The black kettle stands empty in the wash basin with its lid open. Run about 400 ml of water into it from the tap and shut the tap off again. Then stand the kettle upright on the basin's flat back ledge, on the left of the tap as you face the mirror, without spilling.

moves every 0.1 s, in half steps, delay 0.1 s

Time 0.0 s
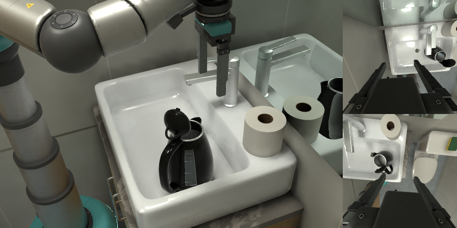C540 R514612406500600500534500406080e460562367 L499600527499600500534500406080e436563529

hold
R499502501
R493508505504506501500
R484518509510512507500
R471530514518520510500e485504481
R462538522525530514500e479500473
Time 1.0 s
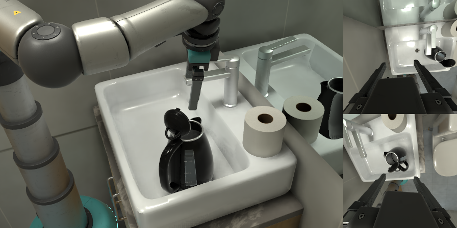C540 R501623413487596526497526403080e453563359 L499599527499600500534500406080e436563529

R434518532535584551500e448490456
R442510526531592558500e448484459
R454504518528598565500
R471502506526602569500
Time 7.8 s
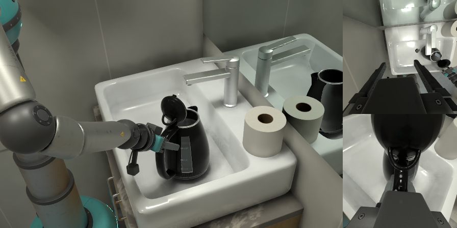C540 R488685438541573555581498442026e434598362 L499600527499600500534500406080e436563529

R496498591510498492500
R504502579508498494500
R511502566505498494500
R511502548
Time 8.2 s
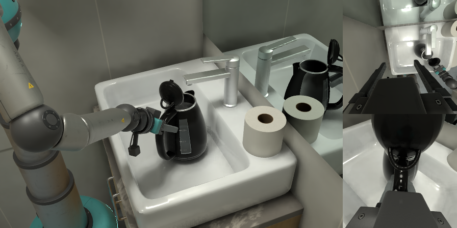C540 R488686457543569558582497443026e432607373 L499600527499600500534500406080e436563529

R506502529
R502500513503500497500
R502496504
hold
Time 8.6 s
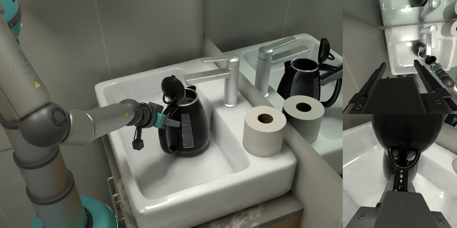C540 R489687463544569558582496443026e433611379 L499600527499600500534500406080e436563529

hold
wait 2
R500502500507502495500
R499508499510504492500
R496512496
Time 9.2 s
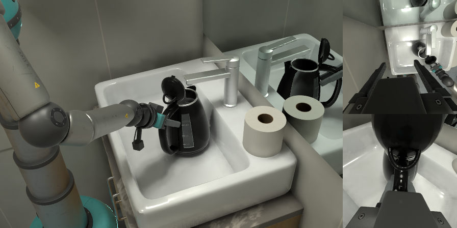C540 R490688462545567559582496442026e432611379 L499600527499600500534500406080e436563529

R497512497503500500520
hold
hold
hold
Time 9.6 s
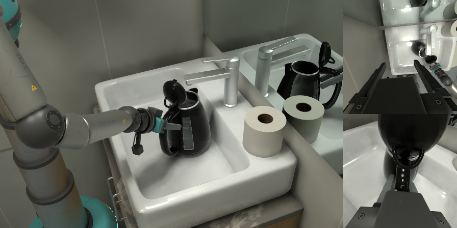C540 R490689462546565560581497442033e430613381 L498599527499600500534500406080e436563529

R497500497
R495494493496500502500
R491484486493500505500
R483466477490500508500
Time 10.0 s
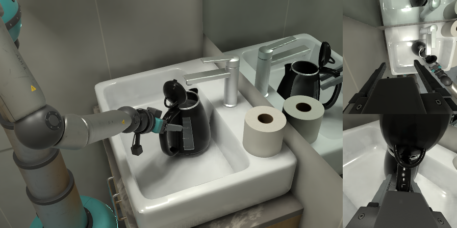C540 R489689462546566560581496442046e430613380 L499600527499600500534500406080e436563529

R474450469486500509500
R471428466484502512500
R471408466484506515506
R479394476487514515500
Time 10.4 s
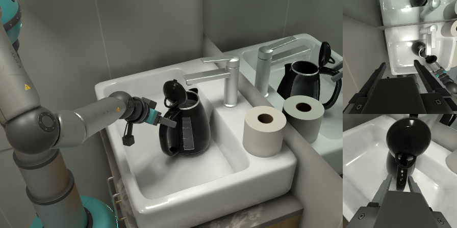C540 R484678455542574552581496441046e431606370 L499600527499600500534500406080e436563529

R488388489491518513500
R493384499493522510500
R502386507495524509500
R525404526498528509500
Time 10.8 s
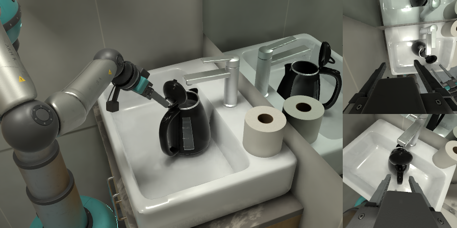C540 R481657452540581542575498434052e435598364 L498600527499600500534500406080e436563529

R552426550499532507500
R574458567499532501500
R585484573501532499500
R589498575503530497500e544512612
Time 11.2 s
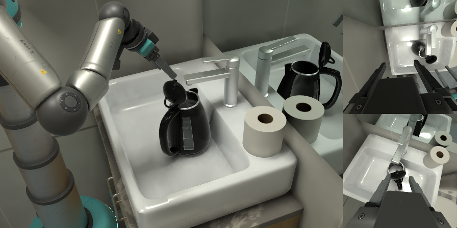C540 R491638461545584530556500417052e446603380 L499600527499600500534500406080e436563529

R589504575501528496500e538500610
R584518565500524497500e528494598
R575534551501518499500
R557542532501510499500
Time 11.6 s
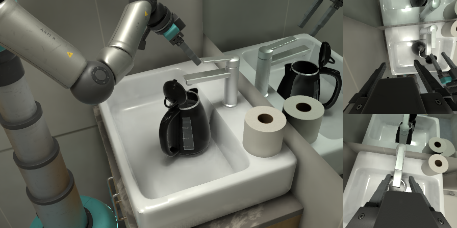C540 R510639477551584520537500407052e454603404 L499600527499600500534500406080e436563529

R536538516501504499460
R523530507500500497460
R516522503500500497460
R509514502501500499462
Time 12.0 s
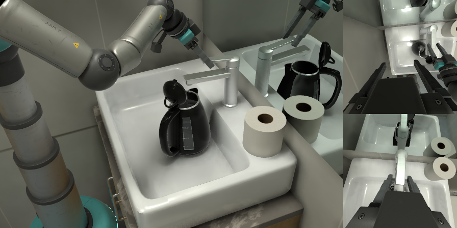C540 R519647482553583518533500405037e455603413 L499600527499600500534500406080e436563529

hold
hold
R499504501
hold
hold
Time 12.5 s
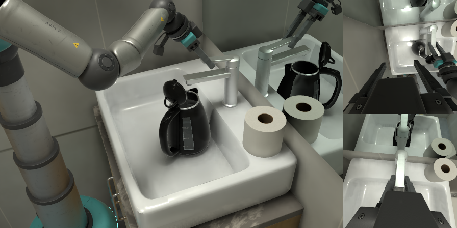C540 R520648482553583519533500406026e455603413 L499600527499600500534500406080e436563529

R504492501494502516500
R507478501489502530500
R513468504485502540500
R517466505485502543500
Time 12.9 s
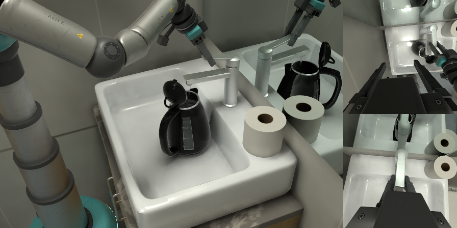C540 R520646482539591514534500406026e458599417 L498599527499600500534500406080e436563529

R517470505488502537500
R517476505490502529500
R511484502494502516500
hold
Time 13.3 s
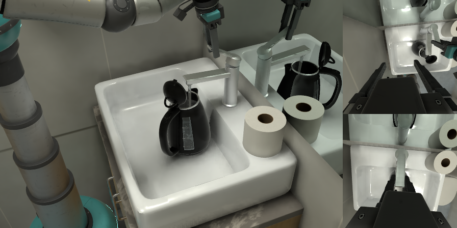C540 R523640483512599504534500406026e465581435 L498600527499600500534500406080e436563529

hold
hold
hold
hold
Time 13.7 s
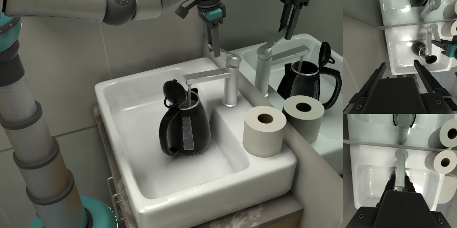C540 R523640483511599504534500406026e465578437 L499600527499600500534500406080e436563529

hold
hold
hold
hold
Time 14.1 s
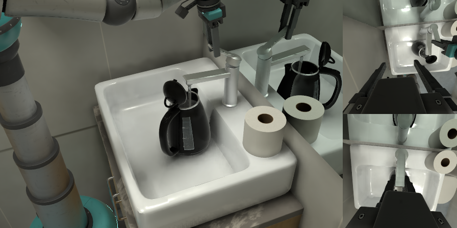C540 R523640483511599504534500406026e465578437 L499600527499600500534500406080e436563529

hold
hold
hold
hold
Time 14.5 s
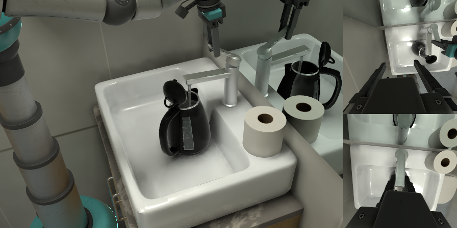C540 R523640483511599504534500406026e465578437 L499600527499600500534500406080e436563529

hold
hold
hold
hold
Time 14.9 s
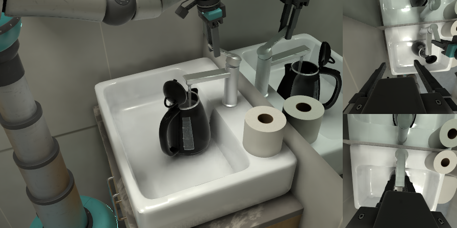C540 R523640483511599504534500406026e465578437 L499600527499600500534500406080e436563529

hold
hold
hold
hold
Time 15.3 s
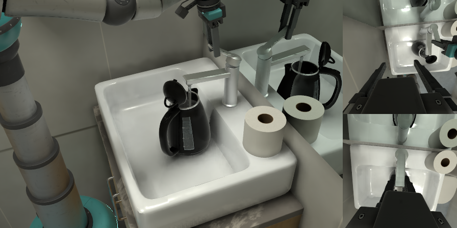C540 R523640483511599504534500406026e465578437 L499600527499600500534500406080e436563529

hold
hold
hold
hold
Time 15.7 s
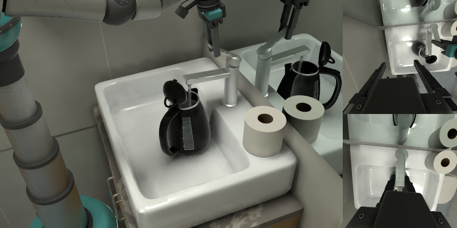C540 R523640483511599504534500406026e465578437 L499600527499600500534500406080e436563529

hold
hold
hold
hold
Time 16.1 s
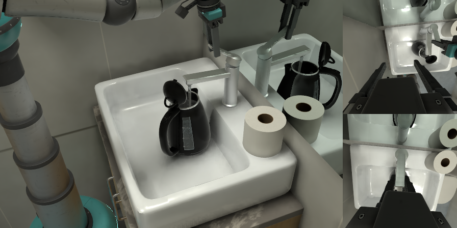C540 R523640483511599504534500406026e465578437 L499600527499600500534500406080e436563529

hold
hold
hold
hold
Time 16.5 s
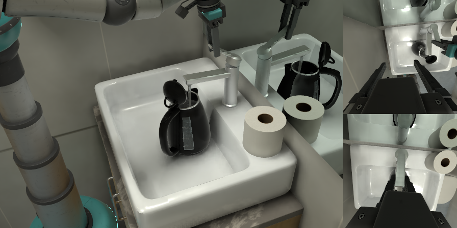C540 R523640483511599504534500406026e465578437 L499600527499600500534500406080e436563529

hold
hold
hold
hold
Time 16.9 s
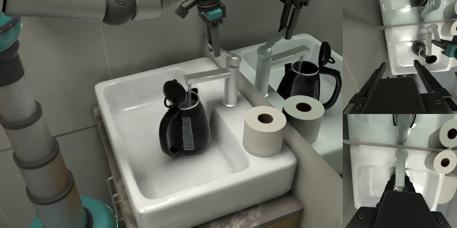C540 R523640483511599504534500406026e465578437 L499600527499600500534500406080e436563529

hold
hold
R503504500504502490500
R497510497509502478500
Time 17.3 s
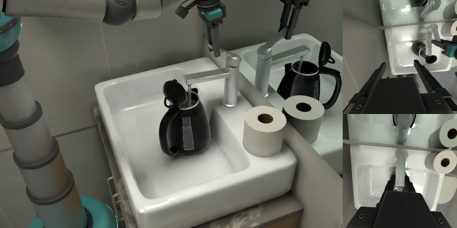C540 R523640483512599504534500406026e465578437 L499600527499600500534500406080e436563529

R491522495511502467500
R487534494515502457500
R487538494516502458500
R490534496511502467500
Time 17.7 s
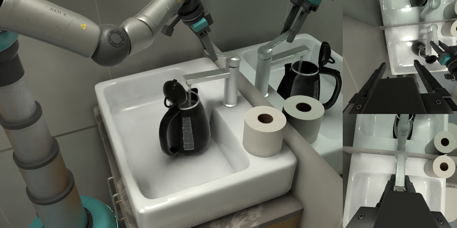C540 R521644483539591514534500406026e461594422 L498600527499600500534500406080e436563529

R494526497509502475500
R496522499506502484500e483520474
R497518500504502490500
hold
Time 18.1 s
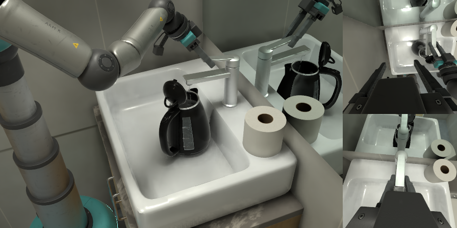C540 R520647482554582519534500406026e455603412 L498599527499600500534500406080e436563529

hold
R500508500
hold
R500506500500502503540
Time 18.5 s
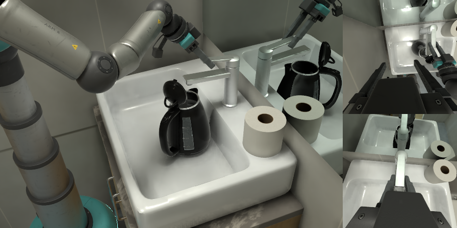C540 R520648482556580520534500406026e454604411 L498599527499600500534500406080e436563529

hold
R500504500
hold
R494494497499500501500
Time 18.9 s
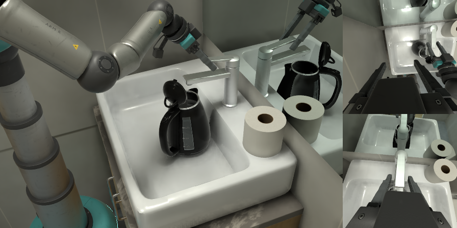C540 R520649482556581520533500406051e454604411 L499600527499600500534500406080e436563529

R490486496
R481476491499500501500
R465464485499498504500
R449458470497492506500
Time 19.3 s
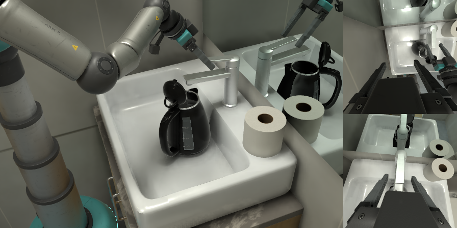C540 R516644481555581519533500406066e454603410 L499600527499600500534500406080e436563529

R431464451497486506500
R420478436499480504500
R417494428497474503500e472494394
R417502425497472503500
